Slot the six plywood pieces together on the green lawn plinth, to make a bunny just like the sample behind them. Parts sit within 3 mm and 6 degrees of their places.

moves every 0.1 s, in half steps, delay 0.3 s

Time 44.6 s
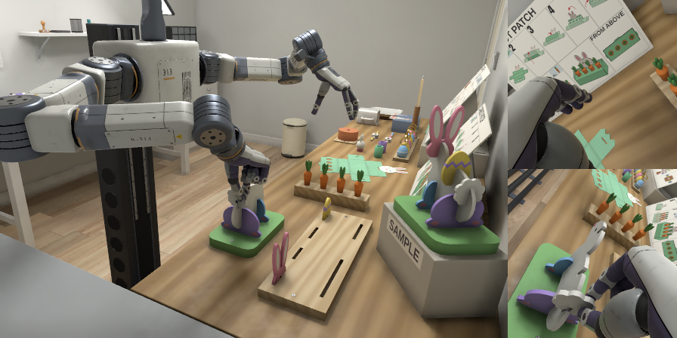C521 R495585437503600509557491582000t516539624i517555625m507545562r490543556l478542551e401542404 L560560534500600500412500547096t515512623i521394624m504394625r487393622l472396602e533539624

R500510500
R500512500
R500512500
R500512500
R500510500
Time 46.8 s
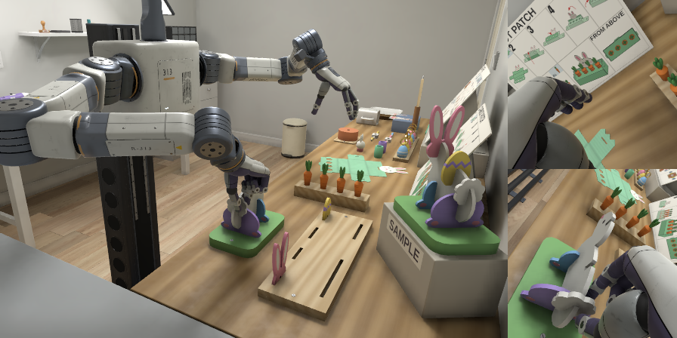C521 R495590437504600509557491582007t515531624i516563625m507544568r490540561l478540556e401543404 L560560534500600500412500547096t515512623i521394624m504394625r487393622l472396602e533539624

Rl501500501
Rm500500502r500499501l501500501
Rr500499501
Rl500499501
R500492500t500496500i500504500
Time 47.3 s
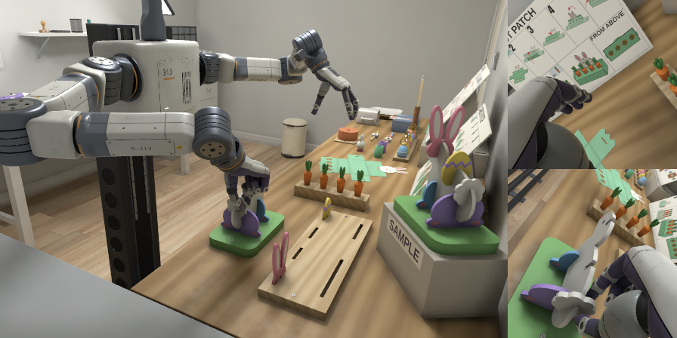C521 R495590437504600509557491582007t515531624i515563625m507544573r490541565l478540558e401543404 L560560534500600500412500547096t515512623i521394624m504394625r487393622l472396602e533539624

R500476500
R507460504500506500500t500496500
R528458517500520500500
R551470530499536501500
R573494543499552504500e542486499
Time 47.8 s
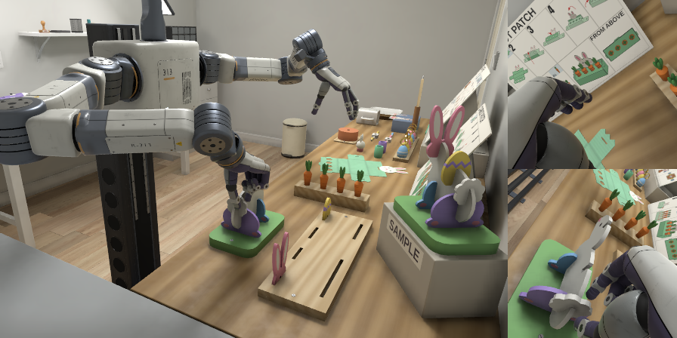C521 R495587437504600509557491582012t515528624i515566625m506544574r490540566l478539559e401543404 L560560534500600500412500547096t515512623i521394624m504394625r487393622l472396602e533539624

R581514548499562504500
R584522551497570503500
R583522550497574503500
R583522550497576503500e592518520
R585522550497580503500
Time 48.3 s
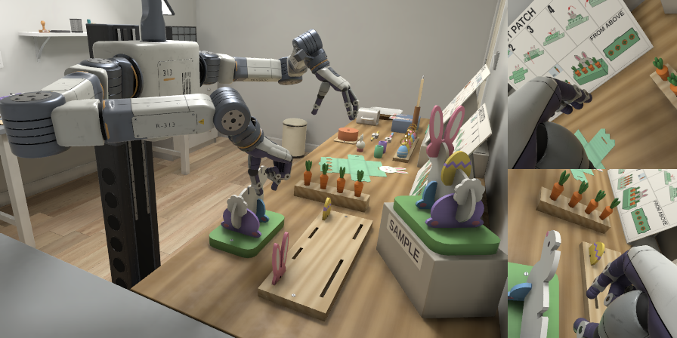C521 R510584445503600506584494553014t515526624i515567625m506544574r490540566l478539559e410540404 L560560534500600500412500547096t515512623i521394624m504394625r487393622l472396602e533539624

R588524550496580501500
R590524548496576501500
R587524551497568503500
R580522547497558503500
R564518537497542503500
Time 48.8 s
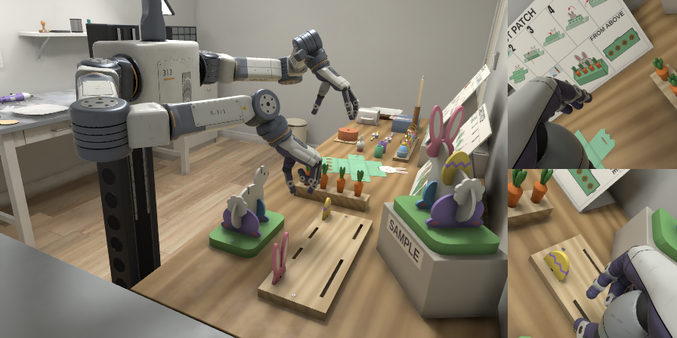C521 R534590458502600502599499484014t515526624i515567625m506544574r490540566l478539559e441544413 L560560534500600500412500547096t515512623i521394624m504394625r487393622l472396602e533539624

R544514526496526501500
R521508512497512500500
hold
hold
hold
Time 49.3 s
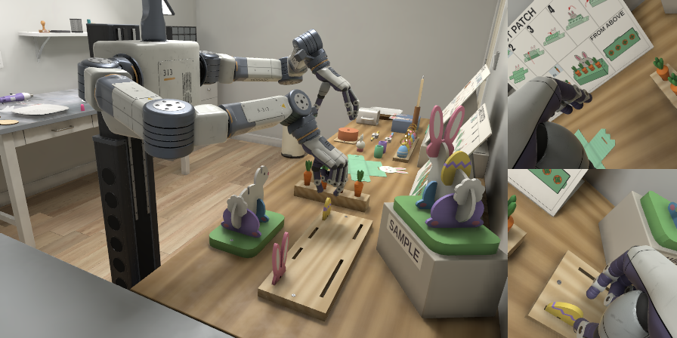C521 R548594466500600500589500454014t515526624i515567625m506544574r490540566l478539559e459546425 L560560534500600500412500547096t515512623i521394624m504394625r487393622l472396602e533539624

hold
R501520501t500505500i500496500e501502501
R501540501503500500500
R500548500i500495500
R501540499t500504500i500495500
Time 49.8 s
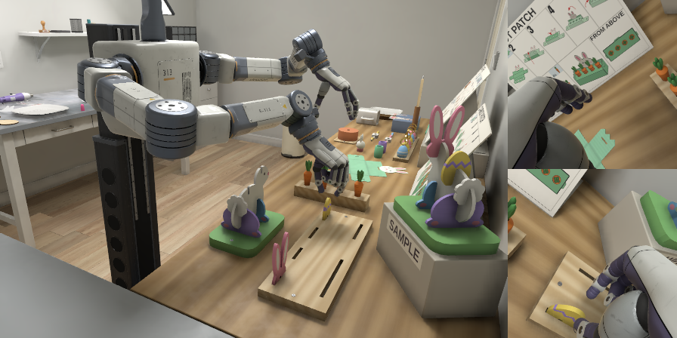C521 R548594467500600500588500453014t515526624i515567625m506544574r490540566l478539559e460546426 L560560534500600500412500547096t515512623i521394624m504394625r487393622l472396602e533539624

R500524500i500495500
Rt500504500i501495500
Rt500504500i501495500
Rt500504500i501495500
Rt499504500i500495500
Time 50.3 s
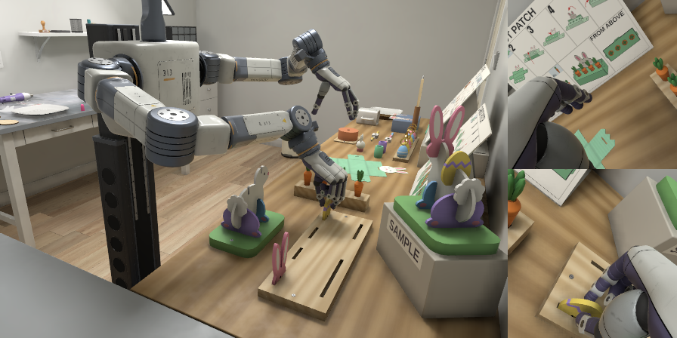C521 R548604467500600501588501453003t515533624i516559626m506544574r490540566l478539559e460550427 L560560534500600500412500547096t515512623i521394624m504394625r487393622l472396602e533539624

Rt499504500i500495500
Rt500504499i500495498m500500499
Rt502508497i502491496m500500497r500501498l501501498
Rt502513495i502488494r500500497
Rt502515494i502491495m500500497l501501497
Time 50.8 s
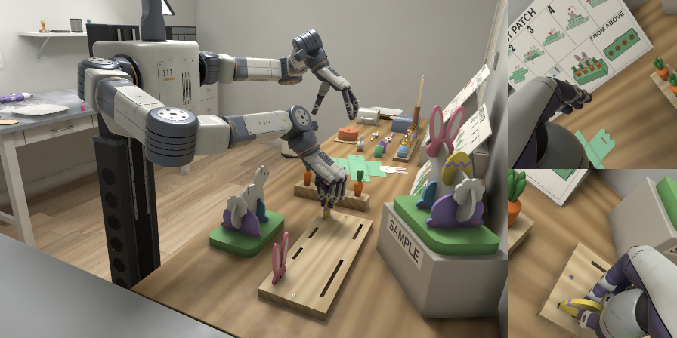C521 R548603467500600501588500453000t515537625i516555626m506544574r490540566l478539559e460550427 L560560534500600500412500547096t515512623i521394624m504394625r487393622l472396602e533539624

Rm500500497r500500497
Rt501513496m500500497r500500497l500500498
Rt501510496i502488495m500500497r500500497l500500498
R500490500
R500474500m500500497r500501497l500501498
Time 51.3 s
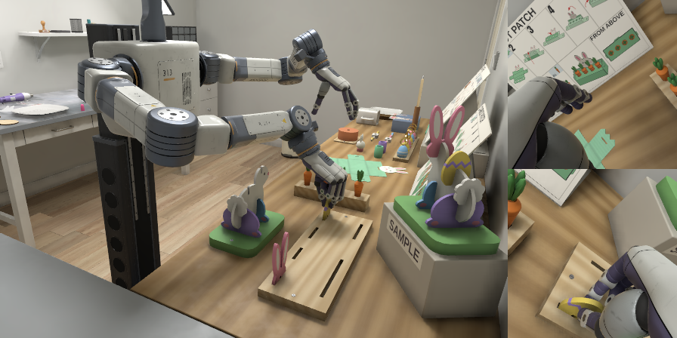C521 R548603467500600501588500453000t516539623i517554625m506544569r490540562l479540556e460550427 L560560534500600500412500547096t515512623i521394624m504394625r487393622l472396602e533539624

R490454496500492500500
R473440490500478500500
R452434481500464500500t501510497m500500497r500501498l500501498e443462447
R433438474501452499500e421462437
R423442470501442499500
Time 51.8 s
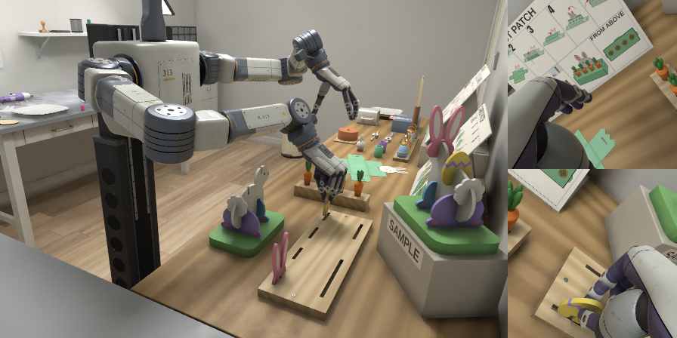C521 R547597466500600501590500456000t515538623i517554625m506544566r490541559l478541553e459548426 L560560534500600500412500547096t515512623i521394624m504394625r487393622l472396602e533539624

R420446470501434499500t502511497m500501499r500501499l500500499
R420446470501430499500
R418444470503426497500
R420444470504426499500
R420444470503426500500
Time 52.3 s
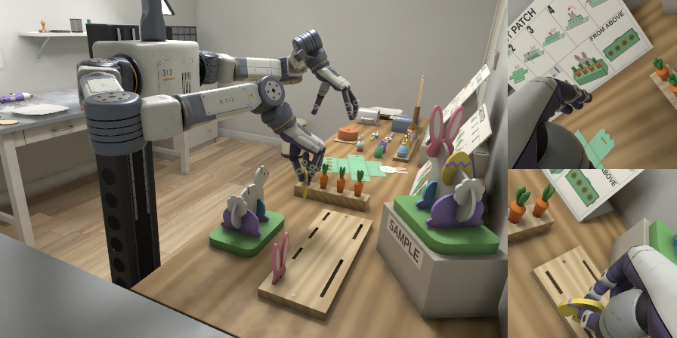C521 R528581459501600501600498509000t515538624i517554625m506545563r490542556l478542551e434539409 L560560534500600500412500547096t515512623i521394624m504394625r487393622l472396602e533539624

R420446470501428499500
R420448470501432499500
R425466471503440500500
R436500474501450501500
R455528481501462501500
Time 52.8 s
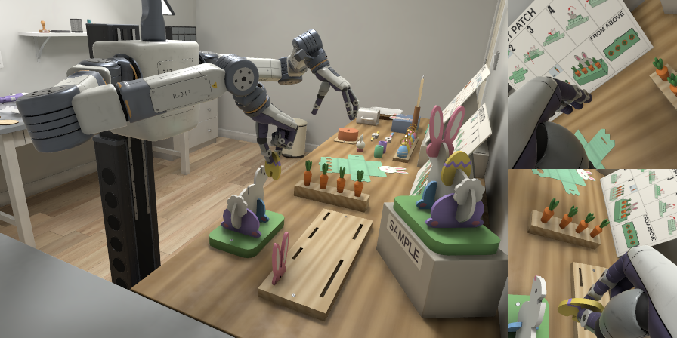C521 R507566452503600503576496565000t515538624i517554625m506545563r490542556l478542551e415537404 L560560534500600500412500547096t515512623i521394624m504394625r487393622l472396602e533539624

R477540492501474501500
R494532497501486501500
R500516500
hold
hold
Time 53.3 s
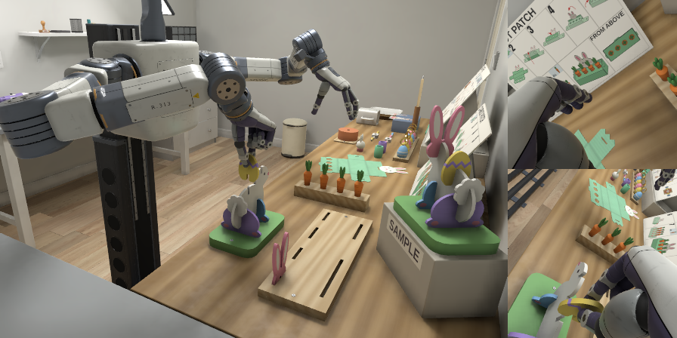C521 R497570448502600505554494584000t515538624i517554625m506545563r490542556l478542551e409540404 L560560534500600500412500547096t515512623i521394624m504394625r487393622l472396602e533539624

R500500500
hold
R499504501496500499500
R497508503493500499500e496490499
R497512503494500497500
R497512503
R499512501499500499500
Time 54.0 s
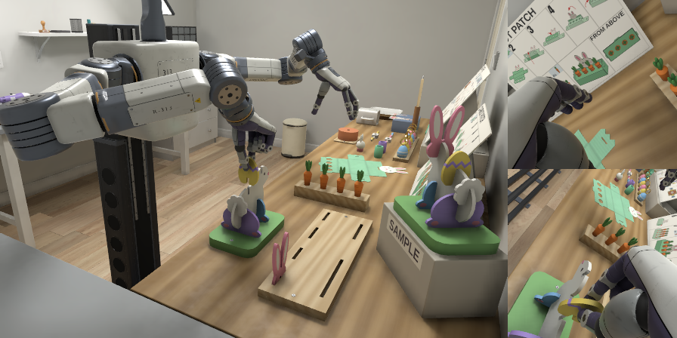C521 R497571448502600505553495585000t515538624i517554625m506545563r490542556l478542551e409541404 L560560534500600500412500547096t515512623i521394624m504394625r487393622l472396602e533539624

R500512500
R500514500
R500514500
R500512500
R500512500
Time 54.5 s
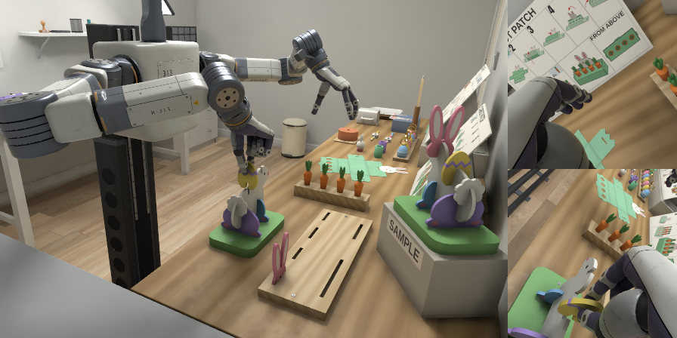C521 R497575449503600501553497585000t515538624i517554625m506545563r490542556l478542551e408540404 L560560534500600500412500547096t515512623i521394624m504394625r487393622l472396602e533539624

R500512500
R500512500
R500512500
R500512500
R500512500
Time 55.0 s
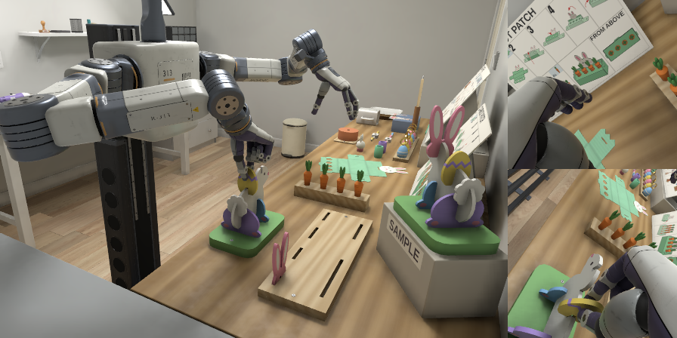C521 R497578449503600501553497585000t515538624i517554625m506545563r490542556l478542551e408541404 L560560534500600500412500547096t515512623i521394624m504394625r487393622l472396602e533539624

R500512500
R500512500
R500512500
hold
hold
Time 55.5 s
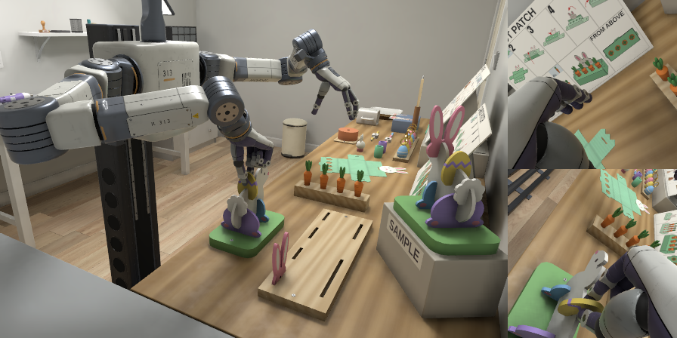C521 R497581449503600501553497585000t515538624i517554625m506545563r490542556l478542551e408542404 L560560534500600500412500547096t515512623i521394624m504394625r487393622l472396602e533539624

R500502500
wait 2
Rt502506498i501494498
Rt500499500i500499500
R500500500t500498500i500502500
Rt500496500i500504500
Rt500495500i499507500m500500502r500499502l500499501
Rt500495500i499507500m500499506r500499504l501497503
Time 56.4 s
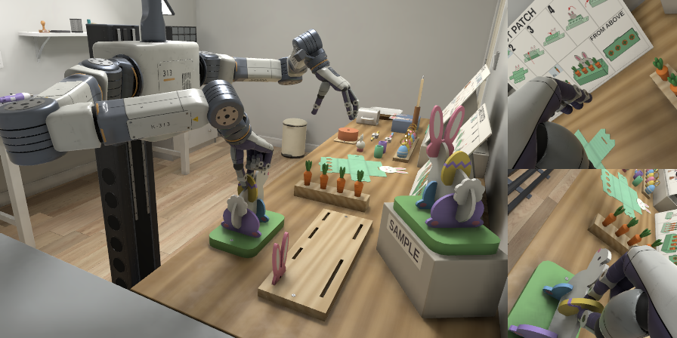C521 R497582449503600501553497585000t515536624i517555625m506545563r490542556l478542551e407543404 L560560534500600500412500547096t515512623i521394624m504394625r487393622l472396602e533539624

Rt500497500m500499504l500499504
Ri499502500m500499507r500499507l501499503
Rl500501504
Rm500500505r500499505l501499504
Rl500499504
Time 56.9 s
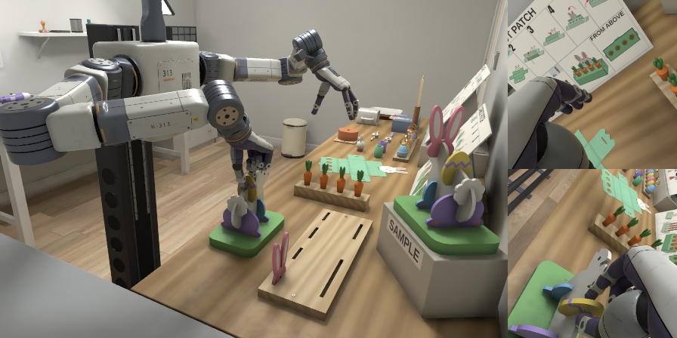C521 R497582449503600501553497585007t515531624i516562625m506544568r490541560l478540554e407543404 L560560534500600500412500547096t515512623i521394624m504394625r487393622l472396602e533539624

Rm500500502
Rl500500501
R500498500t500495500i500505500
R500482500
R501462496500502500500
R507452482500514500500
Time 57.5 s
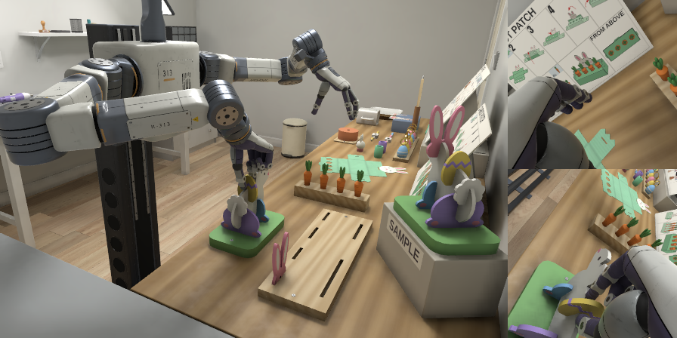C521 R497582449503600501553497585008t515530624i515563625m506544574r490540566l478539559e407543404 L560560534500600500412500547096t515512623i521394624m504394625r487393622l472396602e533539624

R512458464501530501500
R518484442500548503500
R523508425500560503500
R524522418499572501500e467490499
R524524418500578500500
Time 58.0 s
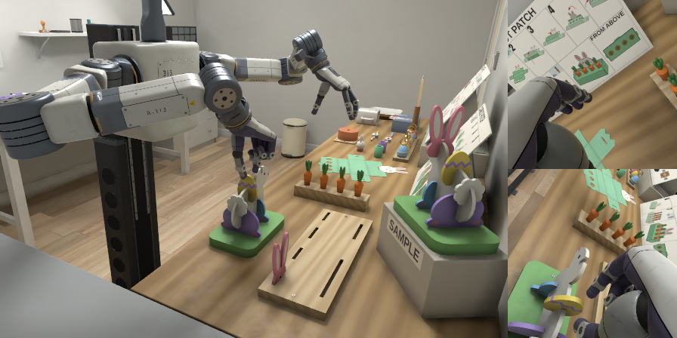C521 R499573444503600501564497576014t515526624i515567625m506544574r490540566l479539559e407540404 L560560534500600500412500547096t515512623i521394624m504394625r487393622l472396602e533539624

R526522419500582500500
R526524419500584500500
R527524418499582501500
R527524418499578501500
R526524419499572501500
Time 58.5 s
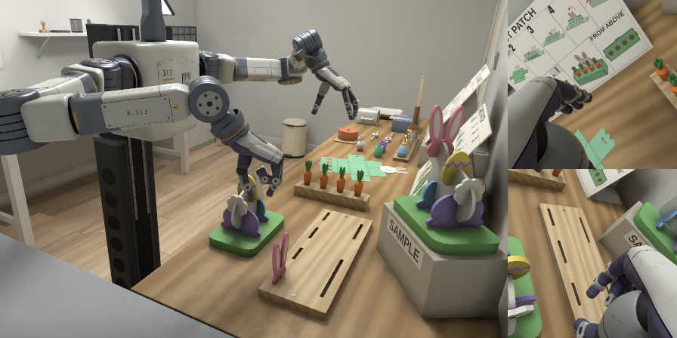C521 R504579423501600501598499521014t515526624i515567625m506544574r490540566l479539559e400539404 L560560534500600500412500547096t515512623i521394624m504394625r487393622l472396602e533539624

R523524422499564501500
R520520436499546501500e530500501
R516514455500528500500
R508506474500512500500
hold
